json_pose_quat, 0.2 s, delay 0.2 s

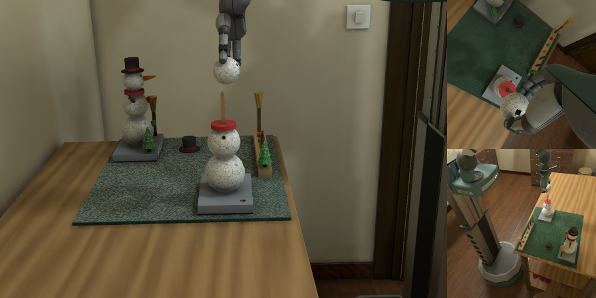R 479 272 299, 12 60 -79, -14 -78 -61, 46, tips 15 15 124, 21 77 125, 4 77 125. Base. Camera 467 1360 517, 2 -94 -34, -100 -1 -3
{"arm": {"position": [0.479, 0.272, 0.299], "rotation": [0.320, -0.943, 0.084, -0.034], "gripper": 0.046, "thumb": [0.015, 0.015, 0.124], "index": [0.021, 0.077, 0.125], "middle": [0.004, 0.077, 0.125]}, "base": [0.000, 0.000, 0.000]}

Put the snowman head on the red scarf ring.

{"arm": {"position": [0.456, 0.269, 0.293], "rotation": [0.318, -0.943, 0.091, -0.031], "gripper": 0.032, "thumb": [0.015, 0.021, 0.124], "index": [0.021, 0.074, 0.124], "middle": [0.004, 0.075, 0.124]}}
